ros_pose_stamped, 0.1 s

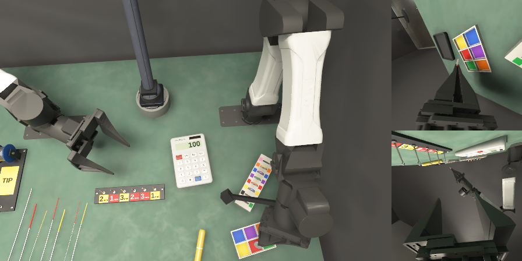R 206 -72 112, 45 88 -18, -89 44 -6, 75. L 416 259 57, 66 -5 -75, -63 49 -60, 2. Camera 393 120 701, -38 1 -92, 6 100 -2
right_pose: {position: {x: 0.2060, y: -0.0720, z: 0.1118}, orientation: {x: -0.421, y: 0.642, z: 0.319, w: 0.556}}
right_gripper: {position: 0.0750}
left_pose: {position: {x: 0.4157, y: 0.2594, z: 0.0573}, orientation: {x: -0.462, y: 0.813, z: -0.200, w: 0.293}}
left_gripper: {position: 0.0019}

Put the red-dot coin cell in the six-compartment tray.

left_pose: {position: {x: 0.4179, y: 0.2598, z: 0.0525}, orientation: {x: -0.460, y: 0.807, z: -0.224, w: 0.295}}
left_gripper: {position: 0.0000}
